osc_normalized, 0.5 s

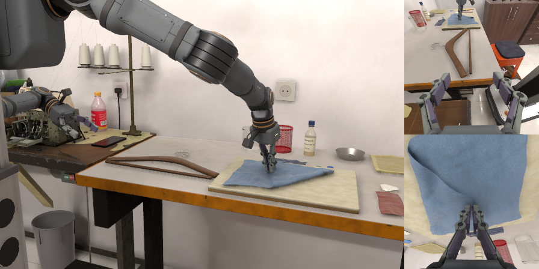R 412 -614 44, 26 -17 -95, 55 84 0, 4. L 451 29 107, -19 -86 -47, -98 21 0, 90. Camera -687 -624 408, 95 20 -24, 21 -98 1

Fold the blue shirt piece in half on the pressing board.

[-0.020, -0.033, -0.005, 0.000, 0.000, 0.000, 1.00, 0.000, 0.000, 0.000, 0.000, 0.000, 0.000, -0.70]
